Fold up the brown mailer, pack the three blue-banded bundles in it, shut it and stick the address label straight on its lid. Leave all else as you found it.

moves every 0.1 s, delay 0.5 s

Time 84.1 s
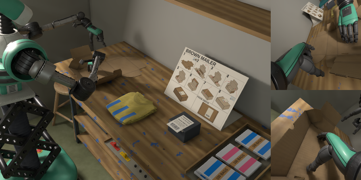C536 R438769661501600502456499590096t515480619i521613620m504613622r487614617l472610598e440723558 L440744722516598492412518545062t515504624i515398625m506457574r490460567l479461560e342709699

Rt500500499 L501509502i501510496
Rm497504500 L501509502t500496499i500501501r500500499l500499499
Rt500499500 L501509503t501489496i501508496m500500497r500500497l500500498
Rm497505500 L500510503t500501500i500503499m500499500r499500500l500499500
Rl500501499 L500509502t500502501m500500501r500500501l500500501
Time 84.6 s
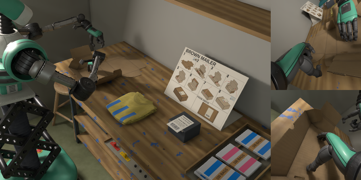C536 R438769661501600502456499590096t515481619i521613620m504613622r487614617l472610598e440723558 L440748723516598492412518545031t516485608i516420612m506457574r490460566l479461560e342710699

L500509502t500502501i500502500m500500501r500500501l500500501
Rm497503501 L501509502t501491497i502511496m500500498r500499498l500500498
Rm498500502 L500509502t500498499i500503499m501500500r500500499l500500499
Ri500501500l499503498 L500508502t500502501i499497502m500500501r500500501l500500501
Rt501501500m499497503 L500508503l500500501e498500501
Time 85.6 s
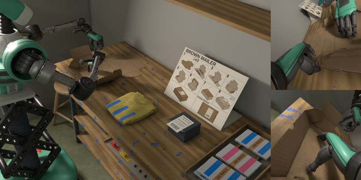C536 R438769661501600501456500590096t515480619i521613620m503619620r487614617l472609599e440723558 L439755723516598492412518545012t517472605i518435606m507457574r490460565l479461559e342712697

Rt500502501m500491504 L500509502
Rt500501500m500494502 L501511502
Rt500507503i500497502m501494502 L501519501
Rt500513504i500493503m501492502 L501527500
Rt500519505i499490503m501490503 L501527499
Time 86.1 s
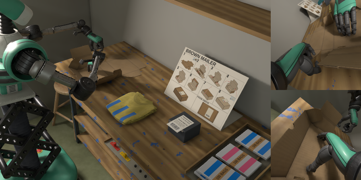C536 R438769661501600501456499590096t515480618i521613620m503618620r487614617l472611597e440723558 L439759724516598492412518545016t517475606i517431608m506456574r490460566l478461559e342713697

L502521500
L502512500
Rt500516504i500492503 L502505500
Rt501516504i500492503 L503501496
Rt501514503 L506501493
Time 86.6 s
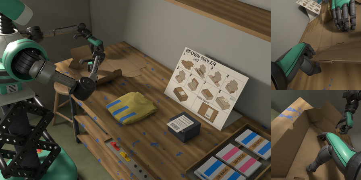C536 R438769661501600501456500590096t515480619i521612620m503618619r487614617l472611597e440723558 L439766724516598492412518545016t517475606i517431608m506456574r490460566l478461559e344715695

Rt501512503i500493502 L507501490
Rt500509502i500494502m501492503 L507501491
Rt500506502i500495502m501493503 L505501494
Rt500505502i500496502
Rt500504501i500497501
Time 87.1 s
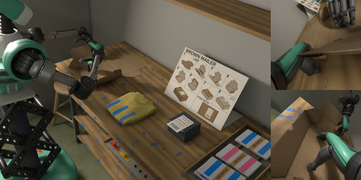C536 R437769661502600499456502590096t515487621i521610621m503617619r487614617l472611597e441723559 L439771723516598492412518545016t517475606i517431608m506456574r490460566l478461559e345716694

Rt500503501i500499501
Rt500499500i500501500m501496502 Lt502498500
Rt500498499 L504499497
Rt500497499i500502499 L504495497t503498499
Rt500496499m501497502 L504492497
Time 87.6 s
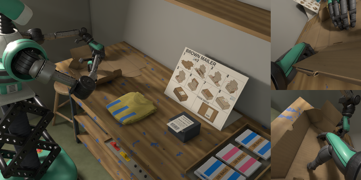C536 R437768662502600499456502590096t515488621i521609622m503616620r487614617l472611597e441723559 L441771720516599493412517545017t515476607i517431608m506456574r490460566l478461559e345717693

Rt500496499 L504491497t504497498
Ri500502499 L504491497
L504492496t504496499
Rt500498499 L504493496t503496499
Rt500499500 L504494496t503496499
Rt500501500i500499500m501496502 L505492494
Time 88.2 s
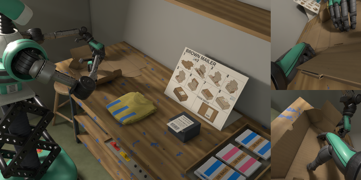C536 R437769661501600499456501590096t515485621i521610621m503616619r487614617l472611597e441723559 L441769720516598492412517545018t516477607i517431608m506456574r490460566l478461559e345716694

Rt500504502i500498501m501495503 L506488492
L509485488
Rt500507502i500497501m501494503 L511484485
Rt500506502 L513486482e501496502
Rt500503501i500499501m501495503 L514490481
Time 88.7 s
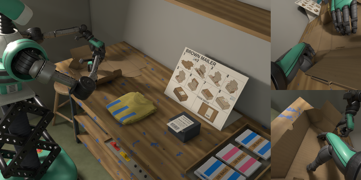C536 R438769661501600500456501590096t515483620i521612621m503617619r487614617l472611597e441723559 L442765719516598492412517545017t517476606i517431608m506456574r490460566l478461559e344716695

L515495479t501499501
L516501477t500499501
Rt500502500i500499500 L517508477t499500501
Rt500501500m501495502 L517512476
Rt500500499i500500499 L516516478t499501501
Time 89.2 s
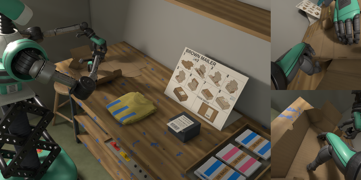C536 R438769661501600500457501590096t515484620i521611621m503617619r487614617l472611597e441723559 L446757712516598492412517545014t519473605i517431608m506456574r490460566l478461559e344715695

L514519479
Rt500503502i500499501 L512522484t499501500
Rt500508503i500496502m501494503 L509523488t499501500
Rt500514504i500493503m501492504 L505509495
L500487502t499501500
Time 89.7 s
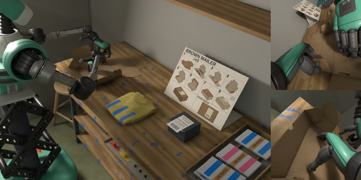C536 R438769661501600500456501590096t515484620i521611621m503617619r487614617l472611597e441723559 L454759701515598492412517545014t518473607i517431608m506456574r490460566l478461559e348716693

Rt500510503i500495502 L495467508
Rt500507502i500496501m500493503 L490461510
Rt500504502i500498501 L485460512t500506500i500494500e484488518
Rt500503501i500499500m501494502 L480460513500501501500t499511502i498489502e482486519
Rt500502500m501495502 L474463513501505502500t498514510i498485510
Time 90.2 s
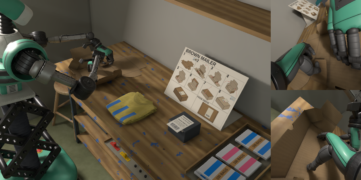C536 R438769661501600499456501590096t515485620i521611621m503617619r487614617l472611597e441723559 L458766694515598492412517545016t517475607i517431608m506456574r490460566l478461559e352719688

Rt500501500i501500500 L467469512501509503500t499514515i499486517
Rt500500499 L463472511502512504500t501511514i500492513
Rt500503501i500498501 L461474511502513504500t503506507i501496506
Rt500504502m501494503 L461473511502513505500t501502503i500498501
Rt500507502i500496501 L461473512502513505500t499501501
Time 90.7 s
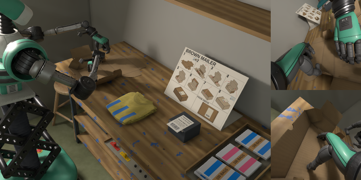C536 R438769661501600499456501590096t515485621i521611621m503617619r487614617l472611597e441723559 L450747699515599493413517546028t516483608i516423610m506456574r490460566l478461559e345714695

Rt500507502 L470480509502510504500
Rt500506502i500497501 L485491505
Lt499500500
Rt500507502i500496501m501493503 L502501501499501501500
hold
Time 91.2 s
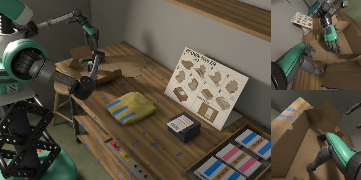C536 R438769661501600499456501590096t515484620i521611621m503617619r487614617l472611597e441723559 L431732704508600495423510563048t517496624i515410625m506456574r490460566l478461559e335708702

Rt500506502i500497501
hold
Rt500508502i500496502
Rt500508502
Rt500507502 L502501500
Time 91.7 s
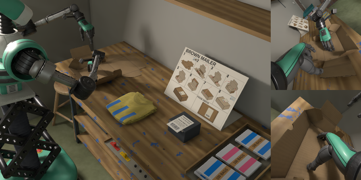C536 R438769661501600499457501590096t515485620i521611621m503617619r487614617l472611597e441723559 L425728706505600495427507568049t515497625i515410625m506456574r490460566l478461559e331706704

Rt500506502i500497501
hold
Rt500505502i500498501m501494503
Rt500504501
Li500499500
Lt500506499i500492498m500499506r500500501
Lt500519496i502479493m499488524r499497518l501503507
Lt499530490i504471488m497451540r496472543l499492531
Lt500531484i505473487m498428530r494432543l494456544
Lt499520487i504481488m499432509r497417519l489418520
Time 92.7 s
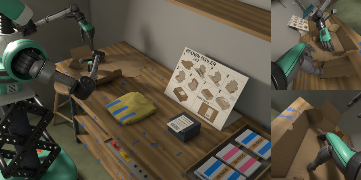C536 R438769661501600499456501590096t515485621i521611621m503617619r487614617l472611597e441723559 L425728705505600495427507568049t515497625i515410625m506456574r490460566l478461559e332706704

Lt501511490r501438495l492427495
Lm500481492
Lt501503497m500492496r502491494l501489490
L502502502t500496504i500503503m500501503r501503503l503505504
Rt500503501i500499500 L506503502501500501500t500489509i500509508m500510509r500510509l502510509
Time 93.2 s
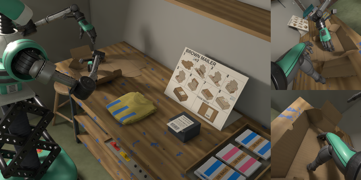C536 R438769661501600499456501590096t515485620i521611621m503617619r487614617l472611597e441723559 L425728705505600495427507568096t515527614i519377612m504399617r485415616l475437603e332706704

Rt500502501 L509504502502500502500t500488509i500511510m500512510r500511509l501511510
L512505501503500503500t500489507i500512509m500513509r500512509l500510507
Rt500503501 L512505502503500503500i500513509m500513508r500512508l500510506
Rt500504501 L512506502502500503500t500496502i500514508m500513506r500512506l500511506
L512505502502500503500t500497502i500515506m500512503r500513503l500506504
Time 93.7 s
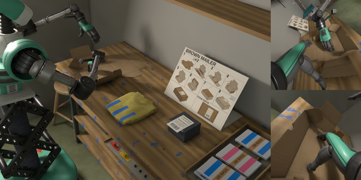C536 R438769661501600499456501590096t515485620i521611621m503617619r487614617l472611597e441723559 L425728706505600495427507568096t515534609i521372609m504373611r488373607l471383592e332706704

Ri500498501 L511506502503500503500t500496503i500515503m500512501r500512501
Rt500505502 L511505502503500502500t500493504m500511500r500511501l501502501
Rt500506502i500497501 L512505503503500502500t500492504i500510500m500513501r500513500l501506503
L512505502502500503500t500489503i500511500m500513500r500513500l500510503
Rt500504502i500498501 L512505502503500503500t500488502i500512500m500512500r500512500l500510502
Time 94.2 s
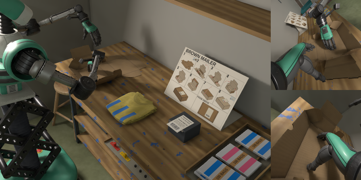C536 R438769661502600499456501590096t515485620i521611621m503617619r487614617l472611597e441723559 L430730706500600499427501568096t515520618i521392623m504394625r488392621l472401605e338704703

Rt500504501 L512505502503500503500t500491501i500511500m500512500r500512500l500510501
L511506502503500502500t500490500i500512500m500512500r500512500l500512500
Rt500502500i500499500 L510507502502500502500t500488500i500511500m500510500r500510500l500511500
Rt500501500m500495502 L508509501501500502500t500489500i500505500m500505500r500505500l500504500
L507509501501499502500t500488500i500504500m500503500r500503500l500502500
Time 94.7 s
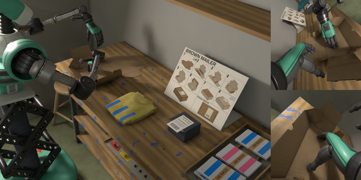C536 R438769661501600499457501590096t515485620i521611621m504617619r487614617l472611597e441723559 L435733707496600504427494568080t515508624i521413626m504414625r488413621l473411609e345702701

Rt500503502 L506511501502499501500t500488500m500501500
Rt500507502i500497501m501494503 L506511500502499501500t500488500
Rt500508503i500496502m501493503 L505512499501499501500t500494499i500504499m500502499
Rt500507502i500497502 L505511500501499502500t501485497i500509498m500505499
Rt500506502i500497501m501494503 L505511501501499502500t500498500i501500500m500501500
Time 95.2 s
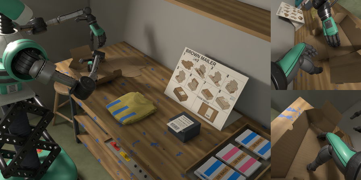C536 R438769661501600500456501590096t515484620i521611621m503617619r487614617l472611597e441723559 L439736707492599507428489568049t515491625i521427626m504428625r488427621l472425609e351700698

Rt500505501i500498501 L506511501501499501500t500492499i500502500m500501500
Rt500502500i500499500 L506511500501499501500t499505501i500494501m500497501
Rt500501500m501495502 L505512501501499501500
L504514500501500501500
Rt500502501 L502517500
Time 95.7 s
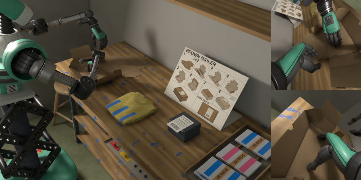C536 R438769661501600499456501590096t515485621i521611621m503617619r487614617l472611597e441723559 L441741707489599510427485566025t516473623i521435624m504432624r488429621l472426609e353701696

Rt500505502i500498501m501494503 L502519500
Rt500506502i500497501 L501518501t500497500i500503500m500504500r500503500l500503500
L502515500t500496500i500505500m500505500r500505500l500505500
L502511500t500496500m500506500
Rt500505501i500498501 L502510499t500496500i500505500m500506500r500505500l500505500
